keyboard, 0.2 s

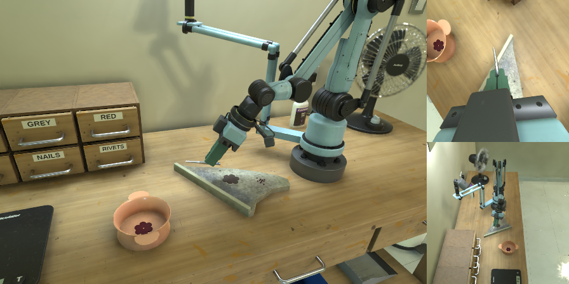R 9 376 608, -50 86 4, 7 0 100, 6. Camera 456, 2 47 88, 100 -4 0

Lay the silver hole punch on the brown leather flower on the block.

> d42 f4 s4 e4 x3
